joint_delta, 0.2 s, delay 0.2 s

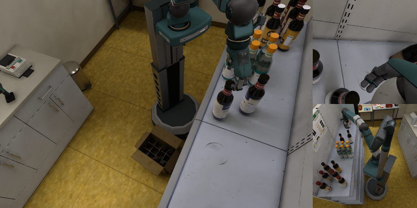R joints 19 32 56 75 1, 634 -177 1543, -31 11 -94, 89 -31 -33, 54, tips 15 12 124, 21 81 125, 4 82 125. Torso joints 970. Base. Camera 900 -599 2104, -49 21 -85, 53 84 -10

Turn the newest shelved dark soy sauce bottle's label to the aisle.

R500612303678492501t500500500i500501500m500500500 B500500500
